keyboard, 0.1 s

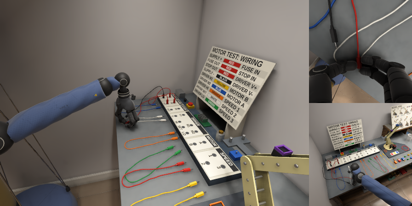R -154 535 742, 2 100 -3, 82 -3 -57, 6, tips 0 -19 156, 15 10 160, -15 8 160. Base. Camera 538, 0 47 88, 100 0 0

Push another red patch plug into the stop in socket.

> x6
